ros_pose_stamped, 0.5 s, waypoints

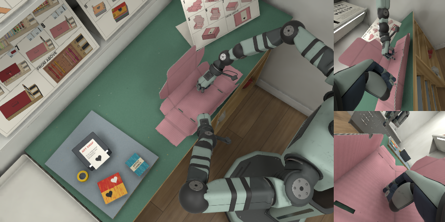R 562 -64 813, 7 18 -98, 26 95 19, 0, tips 17 37 67, 14 41 105, 5 36 63, -8 33 56. L 440 99 897, 10 -15 -98, -65 74 -17, 0, tips 18 -37 68, 14 -40 105, 5 -36 62, -8 -34 55. Base. Camera 238 537 2119, 28 -29 -92, -78 -62 -4
right_pose: {position: {x: 0.5617, y: -0.0640, z: 0.8134}, orientation: {x: 0.132, y: 0.986, z: 0.095, w: 0.023}}
right_gripper: {position: 0.0000}
right_thumb: {thumb_x: 0.0173, thumb_y: 0.0368, thumb_z: 0.0675}
right_index: {index_x: 0.0143, index_y: 0.0410, index_z: 0.1049}
right_middle: {middle_x: 0.0048, middle_y: 0.0365, middle_z: 0.0630}
right_ring: {ring_x: -0.0084, ring_y: 0.0335, ring_z: 0.0560}
left_pose: {position: {x: 0.4398, y: 0.0993, z: 0.8967}, orientation: {x: -0.352, y: 0.932, z: -0.086, w: 0.021}}
left_gripper: {position: 0.0000}
left_thumb: {thumb_x: 0.0177, thumb_y: -0.0369, thumb_z: 0.0676}
left_index: {index_x: 0.0145, index_y: -0.0400, index_z: 0.1046}
left_middle: {middle_x: 0.0049, middle_y: -0.0363, middle_z: 0.0622}
left_ring: {ring_x: -0.0082, ring_y: -0.0340, ring_z: 0.0554}
base: {forward: 0.0000, left: 0.0000, turn_left: 0.000}

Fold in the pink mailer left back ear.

right_pose: {position: {x: 0.5575, y: -0.0662, z: 0.8037}, orientation: {x: 0.132, y: 0.987, z: 0.087, w: 0.017}}
right_thumb: {thumb_x: 0.0173, thumb_y: 0.0369, thumb_z: 0.0671}
right_index: {index_x: 0.0143, index_y: 0.0375, index_z: 0.1027}
right_middle: {middle_x: 0.0048, middle_y: 0.0365, middle_z: 0.0629}
right_ring: {ring_x: -0.0085, ring_y: 0.0331, ring_z: 0.0564}
left_pose: {position: {x: 0.4876, y: 0.1632, z: 0.9005}, orientation: {x: -0.475, y: 0.863, z: -0.156, w: -0.074}}
left_thumb: {thumb_x: 0.0179, thumb_y: -0.0374, thumb_z: 0.0675}
left_index: {index_x: 0.0140, index_y: -0.0408, index_z: 0.1049}
left_middle: {middle_x: 0.0049, middle_y: -0.0363, middle_z: 0.0621}
left_ring: {ring_x: -0.0080, ring_y: -0.0339, ring_z: 0.0559}
base: {forward: -0.0001, left: 0.0000, turn_left: 0.000}
